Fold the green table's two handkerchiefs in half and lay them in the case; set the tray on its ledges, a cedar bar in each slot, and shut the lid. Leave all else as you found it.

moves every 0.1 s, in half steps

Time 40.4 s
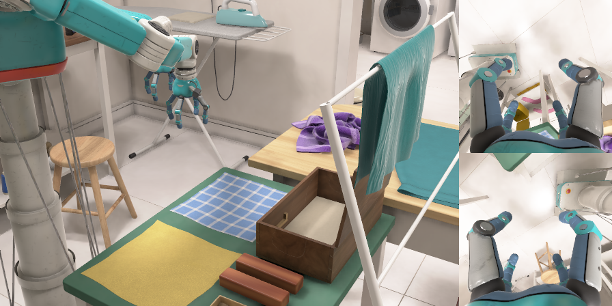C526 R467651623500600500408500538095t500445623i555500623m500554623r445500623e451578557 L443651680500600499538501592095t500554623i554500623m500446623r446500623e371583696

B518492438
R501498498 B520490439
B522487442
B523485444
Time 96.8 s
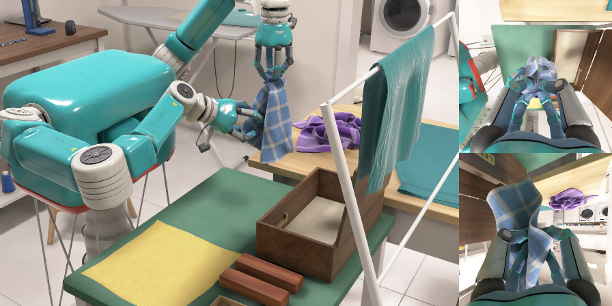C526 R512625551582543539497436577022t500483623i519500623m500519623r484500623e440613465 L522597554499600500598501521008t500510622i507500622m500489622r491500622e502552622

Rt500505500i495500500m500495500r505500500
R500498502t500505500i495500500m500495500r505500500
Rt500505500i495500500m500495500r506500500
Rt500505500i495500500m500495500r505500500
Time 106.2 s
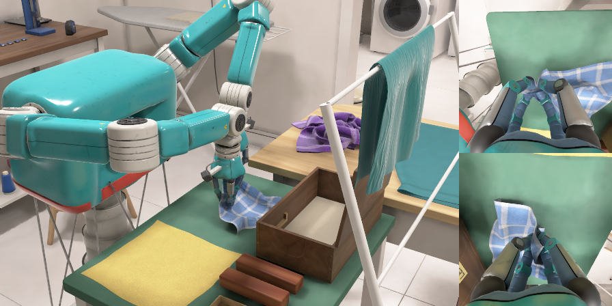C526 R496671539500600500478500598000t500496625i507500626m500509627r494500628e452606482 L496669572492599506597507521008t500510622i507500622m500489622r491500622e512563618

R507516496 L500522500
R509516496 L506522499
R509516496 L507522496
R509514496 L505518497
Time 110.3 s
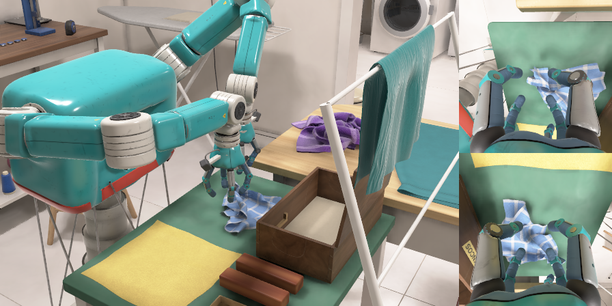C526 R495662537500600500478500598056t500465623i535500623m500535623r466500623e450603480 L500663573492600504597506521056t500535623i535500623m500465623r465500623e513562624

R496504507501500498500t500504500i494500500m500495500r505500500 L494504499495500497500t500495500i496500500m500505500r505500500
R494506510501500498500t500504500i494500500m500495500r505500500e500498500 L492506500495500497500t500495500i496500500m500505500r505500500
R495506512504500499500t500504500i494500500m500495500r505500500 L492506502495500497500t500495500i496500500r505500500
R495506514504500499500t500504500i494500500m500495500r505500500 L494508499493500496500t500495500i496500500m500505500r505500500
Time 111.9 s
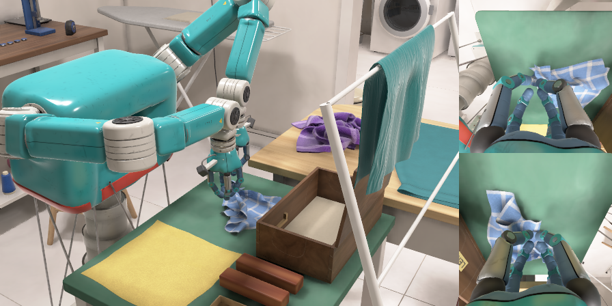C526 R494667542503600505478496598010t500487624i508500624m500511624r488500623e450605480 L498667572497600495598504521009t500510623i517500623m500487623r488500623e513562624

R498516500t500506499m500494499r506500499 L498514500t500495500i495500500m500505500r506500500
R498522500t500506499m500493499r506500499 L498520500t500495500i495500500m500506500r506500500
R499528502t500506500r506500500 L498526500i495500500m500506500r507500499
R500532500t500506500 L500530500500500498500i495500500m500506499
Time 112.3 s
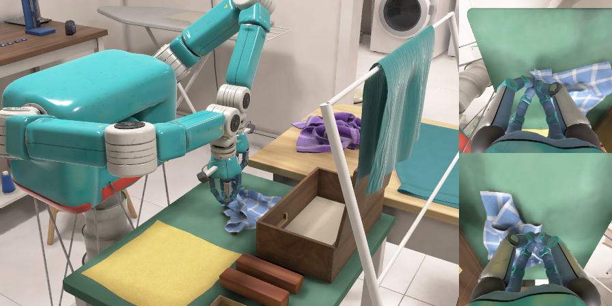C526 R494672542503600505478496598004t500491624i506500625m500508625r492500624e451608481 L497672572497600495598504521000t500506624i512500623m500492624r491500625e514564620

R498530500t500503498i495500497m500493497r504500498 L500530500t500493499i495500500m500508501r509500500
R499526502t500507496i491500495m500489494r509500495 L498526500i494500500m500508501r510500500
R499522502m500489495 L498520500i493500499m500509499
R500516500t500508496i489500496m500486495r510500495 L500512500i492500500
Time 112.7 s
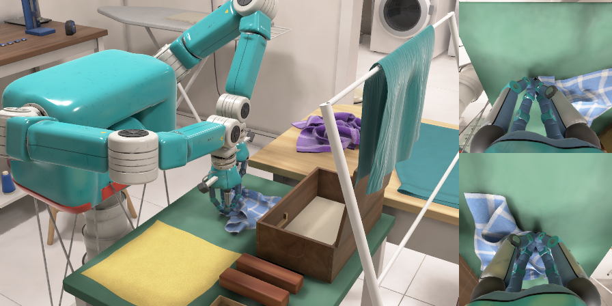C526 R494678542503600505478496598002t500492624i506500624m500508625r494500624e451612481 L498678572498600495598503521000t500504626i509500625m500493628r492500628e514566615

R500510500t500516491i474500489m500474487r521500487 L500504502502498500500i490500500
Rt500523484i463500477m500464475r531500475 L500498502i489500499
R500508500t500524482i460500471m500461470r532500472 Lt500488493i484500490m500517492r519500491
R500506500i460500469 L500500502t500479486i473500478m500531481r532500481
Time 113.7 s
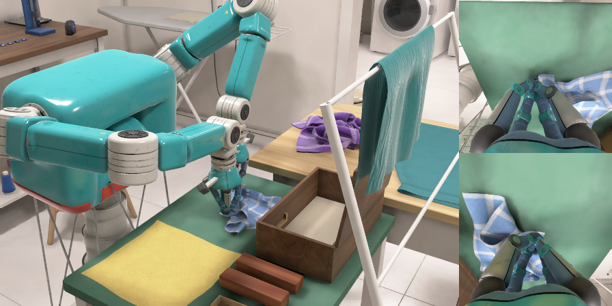C526 R494678542503600505478496597000t500494624i503500627m500506627r495500623e451612481 L498678572498600496598503522000t500503625i507500626m500495627r494500627e514567614

R492504500 L497500505
R482502500 L496500509
R469502499 L496500515
R465504500 L494502518
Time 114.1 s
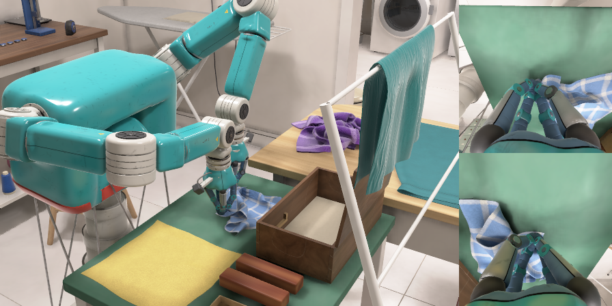C526 R490678542504600505478496598000t500494624i503500627m500506627r495500623e450612479 L497679574498600495598503522000t500503625i507500626m500495627r494500627e514566615

R464504503 L495502520
R461504501 L493502520
R461504501 L493502522
R461504501 L493502522r542500468
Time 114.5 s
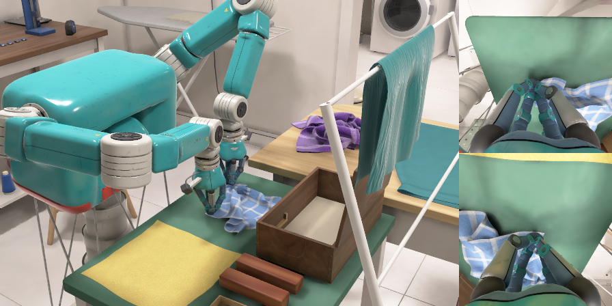C526 R484678542504600505478496598000t500494624i503500627m500506627r495500623e449611477 L496679577498600495598503521000t500503625i507500626m500495627r494500627e513565616

R461504501 L495502522r542500468
R461504501 L493502520r542500468
R459504502 L493502520r542500468
R459504502 L493502520r542500468
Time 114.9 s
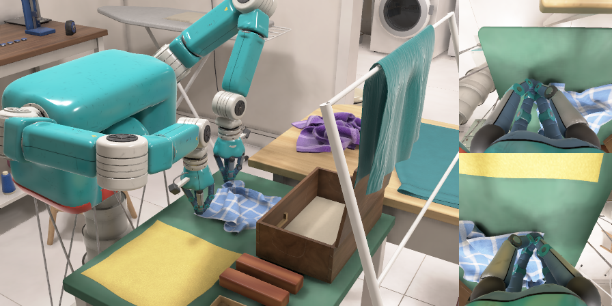C526 R476678542504600505478496598000t500494624i503500627m500506627r495500623e447611474 L495679581498600495598503522000t500503625i507500626m500495627r494500627e513564618

R461504501 L493502520r542500468
R461504501 L493502522r542500468
R461504501 L493502522t500500498i497500498m500503497r504500497
R461504501 L493502520t500501498m500501496r502500496
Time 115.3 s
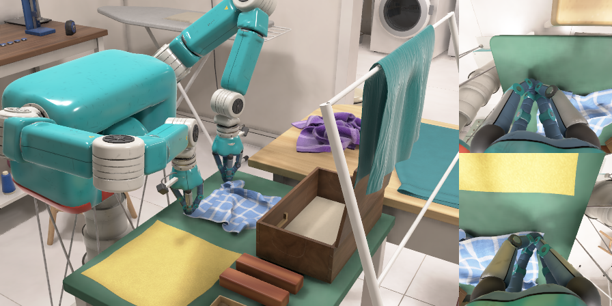C526 R470678542504600505478496598000t500494624i503500627m500506627r495500623e446610472 L494679584498600495598503522000t500503625i507500626m500495627r494500628e513564620

R463504501 L493502520i497500498r502500496
R469502501 L494502518t500498498i495500497m500504496r506500495
R476502502 L497500513t500496497i491500495m500507495r509500494
R484504502 L498500507i491500495m500508495r510500494
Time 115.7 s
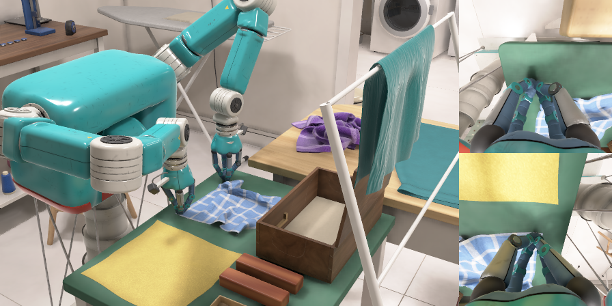C526 R465678543504600505478496598000t500494624i503500627m500506627r495500623e445610471 L493679587498600496598503522000t500504623i508500625m500494625r492500626e514564622

Lm500508495r510500494
hold
hold
R494496499 L498490500
R494486499 L498480500e502498524
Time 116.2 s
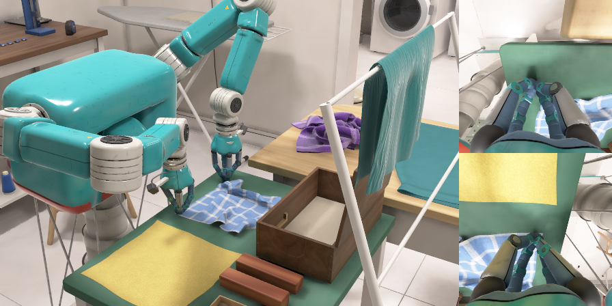C526 R465678543504600505478496598000t500494624i503500627m500506627r495500623e445610471 L493679587498600496598503522000t500504623i508500625m500494624r492500625e513563622

R500470500498500500500 L503470495e506500540
R510460500 L510464489i492500496e509504545
R521458495497500503500 L521460476t500497498e515512544
R533460490495500505500 L531462466r509500496e519522535
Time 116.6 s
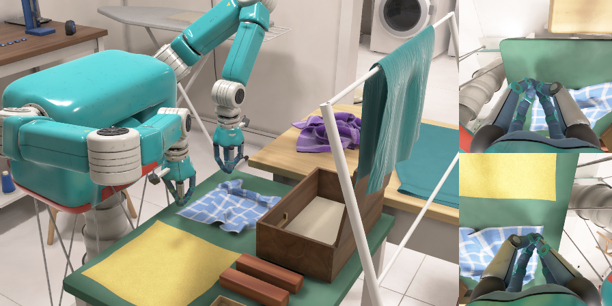C526 R467671542502600503478497598000t500494624i503500627m500506627r495500623e445606472 L495672584498600496598503522000t500504622i508500625m500494624r492500625e515564631

R546470487495500505500t500518488i475500476m500472476r524500482 L538474454502502500500e515522504
R554480485495500503500t500511493i484500485m500482485r515500490 L540488445e512518474
R556488484t500504497i494500493m500492493r505500497 L535502440i493500496e510518458
R552492487498500500500t500504497i494500494m500492494 L528512446t500497498r508500495e509520454
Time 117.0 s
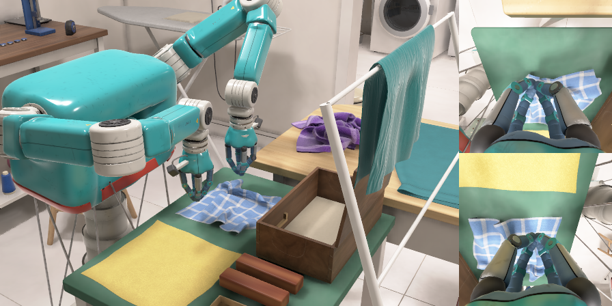C526 R476667539499600500478500598001t500493624i505500625m500507626r495500623e446603474 L503668575498600497598503521000t500505622i508500625m500494624r492500625e518569628

R543496490t500504497m500492495r505500497 L517522459e508522457
R535498491 L509526471e507520463
R522500497i493500496 L504526485
R512500499 L501524494r508500496
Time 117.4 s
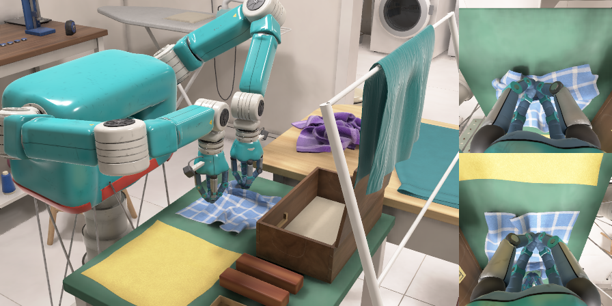C526 R485666537499600500478500598003t500492623i506500624m500508625r494500623e448604476 L507674566498600497598503521000t500505622i508500625m500494624r492500625e520573621

R506500501 L500518498
L500512500
R500498502
Rm500492495r505500497 Lt500490496i487500493m500516495r517500495
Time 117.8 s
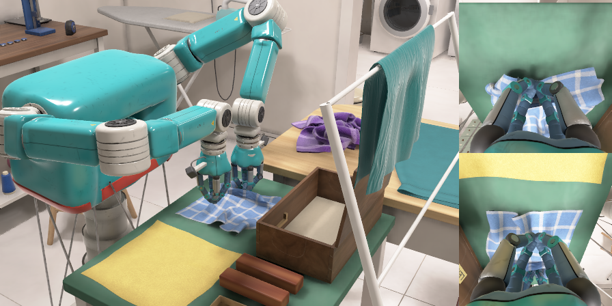C526 R487667537499600500478500598003t500492623i506500624m500508625r494500623e448604476 L507678566498600497598503521000t500505622i508500625m500494624r492500625e521575619

Lt500481490i475500483m500529486r531500485
Ri494500496 Lt500474484i466500472m500539474r541500473
Rt500504498m500492496 Lt500475483m500540471r542500470
L498500500t500475482m500540469r541500468
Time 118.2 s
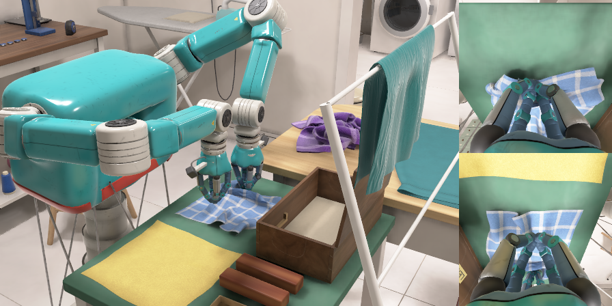C526 R487667537499600500478500598003t500492623i506500624m500508624r494500623e448604476 L507678566498600497598503521000t500502623i507500624m500495627r494500628e521575619

L498502500i467500472r542500468
L499504502
L499504502
L499504504t500475482i466500473
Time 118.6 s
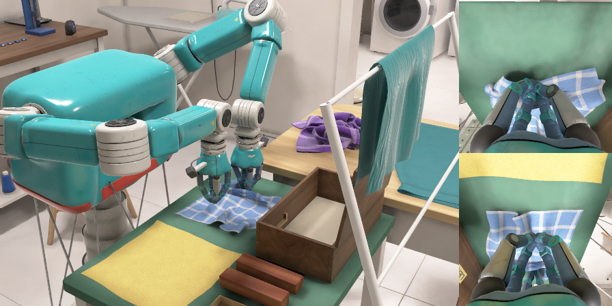C526 R487667537499600500478500598003t500492623i506500624m500508624r494500623e448604476 L507679566498600497598502521000t500502624i507500624m500495627r494500628e521575618

L502504510t500474482i466500472r542500468
L508504517
Rr505500498 L514502523
L515504527m500541468
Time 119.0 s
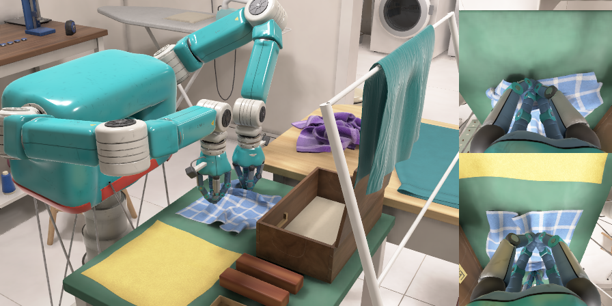C526 R487667537499600500478500598003t500492623i506500624m500508624r494500623e448604476 L508679568498600496598503521000t500502624i507500624m500495627r494500628e521575621

L515504529
L515504527r543500467
Rt500503497r505500497 L512504526
L512504522
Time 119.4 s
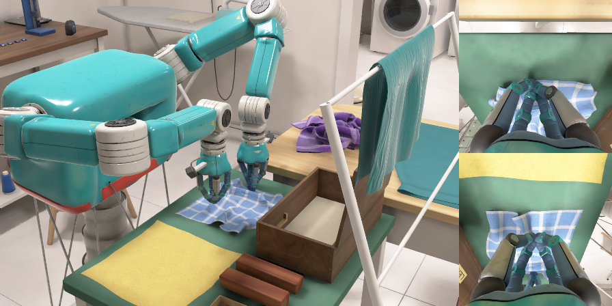C526 R487667537499600500478500598003t500492623i506500624m500508624r494500623e448604476 L511679573498600496598503521000t500502624i507500624m500495627r494500628e522575626

Rm500493496 L508504517
Ri495500497 L505504511
hold
Rt500497500i501500500m500500499r498500501
Rt500499500i500500499m500498499r500500501
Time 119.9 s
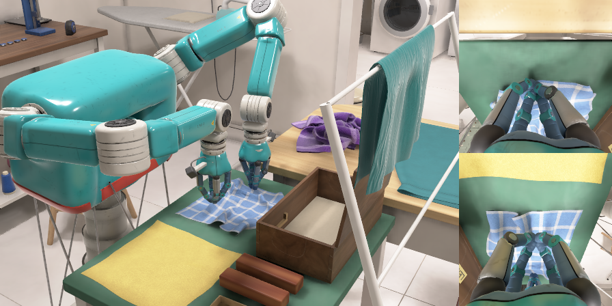C526 R487667537499600500478500598006t500490622i506500624m500509624r493500623e448604476 L512679574498600496598503521000t500502624i507500624m500495627r494500628e522575628

Ri500500499
Rt500491500i513500500m500511499r488500500 L501502506t500478484i469500475m500537473r539500472
Rt500483500i521500500m500519499r479500499 L501500506t500498495i491500491m500516489r518500488
Rt500476500i527500500m500526499r472500499 L499494504t500521500i521500499m500490497r492500497
Rt500481500i522500500m500521500 L496484501t500539500i534500499m500462497r465500497
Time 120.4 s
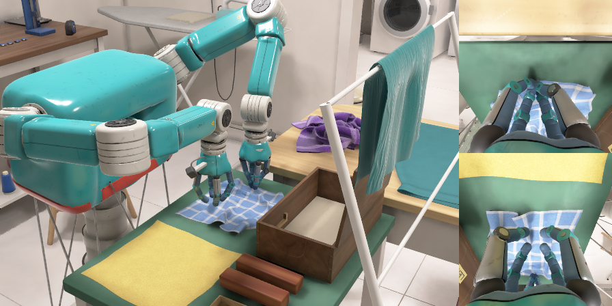C526 R487667537499600500478500598035t500475623i523500623m500524623r477500623e448604476 L512678575498600497598503521000t500505623i510500623m500495626r492500627e522575628

R500498500t500489500 L493472496504500499500t500533501m500466498r466500497
R500498500t500496500i506500500m500505500r494500500 L489464490t500523499m500470498r471500497
R500500502r498500500 L486462485504498499500
R503500503t500501500 L486464485504498499500
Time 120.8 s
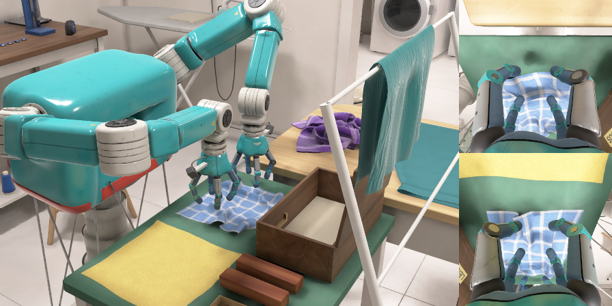C526 R487667537499600500478500598058t500464623i536500623m500536623r464500623e448605477 L511672573499600499598502522066t500540624i540500624m500461624r461500624e520572628

L486470487503500497500
R500498500501500498500 L490478492
Rt500501501i499500500m500499500r501500500 L493486496502500500500
R500498500500500500500
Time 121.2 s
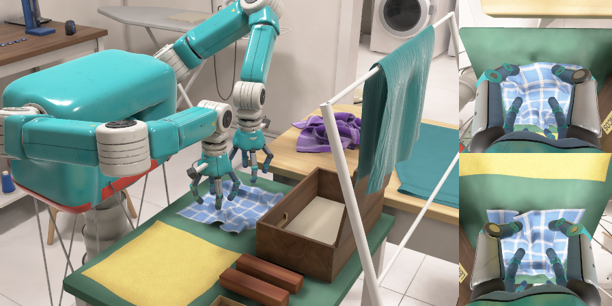C526 R488667537500600500478500598057t500465623i536500623m500536623r465500623e448605476 L509667570500600501598500522070t500542623i541500623m500458623r458500623e518569626

hold
hold
hold
R499500502 L498500500
R499508502 L498508499
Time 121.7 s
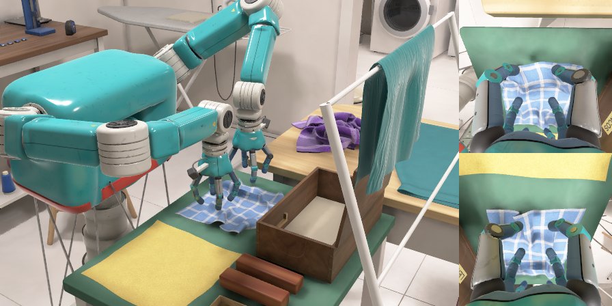C526 R488668537500600500478500598056t500465623i535500623m500535623r465500623e448605477 L508668570500600501598500522070t500542623i541500623m500458623r458500623e519569626

R498518500 L496516499
R498524500 L493522498
R498526500 L491526496498500500500
R498530500 L490530494
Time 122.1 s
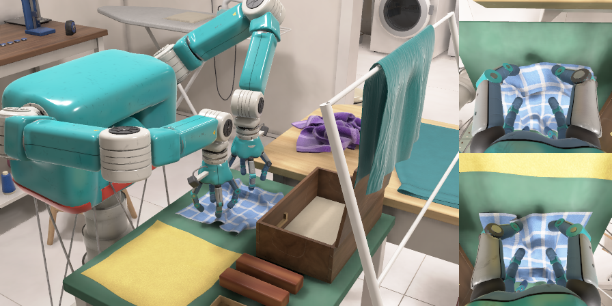C526 R488673537500600500478500598056t500465624i535500623m500535623r465500623e449608477 L507673570499600501598500522070t500542623i541500623m500458623r458500623e519572622

R498530500 L488530495
R498528500 L490528494
R498524500 L493524496
R499520502 L493520498
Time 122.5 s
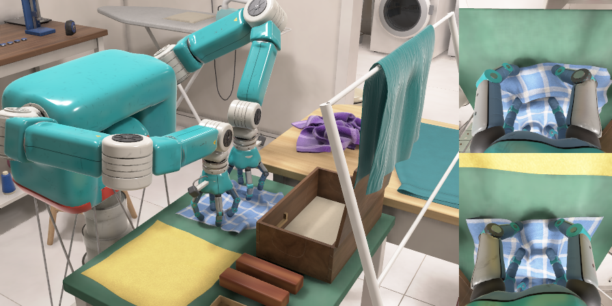C526 R488679537500600500478500598056t500465623i535500623m500535623r466500623e449612477 L506679568499600501598501522070t500542623i541500623m500458623r458500623e520575617

R499518502 L495516497
R499516502 L498516499
R499514502 L498512499
R499512502 L498510499500500500500
